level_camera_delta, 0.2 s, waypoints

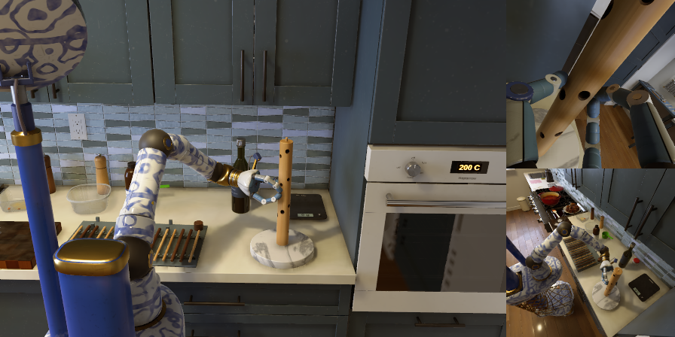R 99 669 1424, 89 5 -46, -46 -3 -89, 31, tips 0 -41 147, 6 11 142, -12 11 141. Base. Camera 906, 1 38 92, 100 -1 0

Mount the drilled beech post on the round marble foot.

R500502498499506501499t500499500i500500499m500501500 B500500500
